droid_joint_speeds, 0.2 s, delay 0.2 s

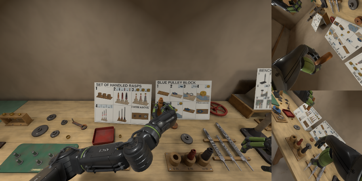R joints -20 38 67 127 93 -98 -29, 270 -421 255, 22 13 -97, 84 48 25, 48, tips 15 16 124, 24 78 125, 6 79 125, -10 41 65, -21 39 60. L joints 47 9 -71 125 -18 -67 -33, 442 -117 344, 100 -1 1, 1 100 0, 16, tips 15 -30 124, 23 -62 125, 6 -60 126, -10 -43 56, -22 -42 51. Torso joints 470. Base. Camera 109 -5 657, 82 -1 -57, -2 -100 0

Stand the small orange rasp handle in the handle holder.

[0.00, 0.00, 0.00, 0.01, 0.00, 0.00, 0.01, 0.50, 0.000, 0.000, 0.000, 0.000, 0.000, 0.000, 0.000, 0.000, 0.000, 0.000, 0.000, 0.000, 0.000, 0.000, 0.000, 0.00, 0.01, 0.00, 0.01, 0.00, 0.00, 0.00, 0.99, 0.000, 0.000, 0.000, 0.000, 0.000, 0.000, 0.000, 0.000, 0.000, 0.000, 0.000, 0.000, 0.000, 0.000, 0.000, 0.000, -0.140, -0.170, 0.00]
